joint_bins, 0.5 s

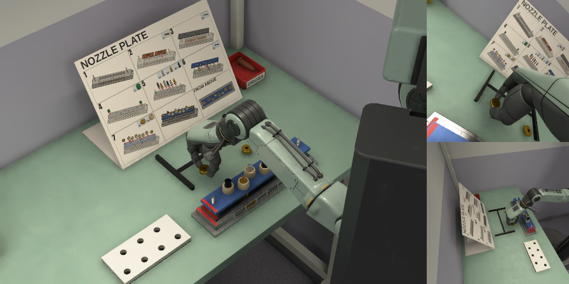R joints -60 6 102 -1 -71 2, 337 475 46, 0 0 -100, 53 85 0, 10, tips 20 35 148, 21 76 150, 8 53 80, -13 49 71. Torso joints 755. Base. Camera -728 100 1235, 68 22 -70, 30 -96 -2

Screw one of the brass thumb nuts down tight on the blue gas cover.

128 130 135 128 119 128 0 128 128 128 128 128 128 128 129 126 128 128 127 128 128 128 128
